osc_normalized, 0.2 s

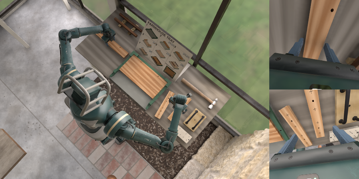R 427 -390 123, -1 -1 -100, 1 -100 1, 110. L 496 366 31, 0 0 -100, 100 0 0, 64. Base. Camera 48 -475 1744, 16 23 -96, 69 -73 -6

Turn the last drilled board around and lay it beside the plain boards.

[0.000, 0.000, 0.000, 0.000, 0.000, 0.000, -1.00, 0.003, 0.003, -0.084, 0.000, 0.000, 0.000, -0.17, 0.000, 0.000, 0.000]
